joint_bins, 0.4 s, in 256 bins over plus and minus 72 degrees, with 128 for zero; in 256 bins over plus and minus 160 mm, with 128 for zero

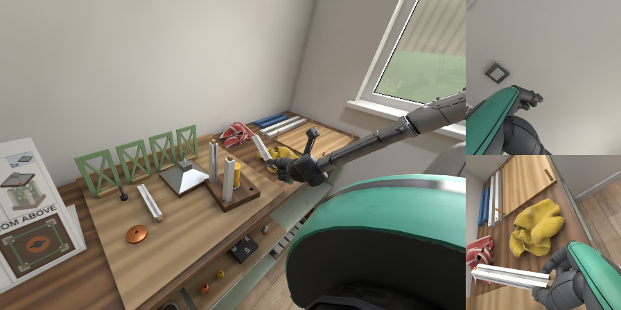R joints 20 125 -60 130 7 -39 -126, 384 -552 115, 93 -2 -37, -23 -81 -54, 6, tips 15 33 124, 15 62 125, 6 44 64, -10 42 57, -22 41 51. L joints 34 46 26 113 96 -65 68, 464 295 500, 22 -97 2, -97 -22 -8, 96, tips 15 12 123, 21 -106 124, 4 -106 125, -13 -107 122, -28 -104 102. Torso joints 266. Base. Head -44 30. Camera 111 -63 499, 57 -60 -56, -69 -72 7

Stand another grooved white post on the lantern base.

141 125 125 131 140 127 154 0 128 128 128 128 128 128 128 128 128 128 128 128 128 128 128 128 128 128 128 128 128 128 255 128 128 128 128 128 128 128 128 128 128 128 128 128 128 128 128 128 128 128 128 128
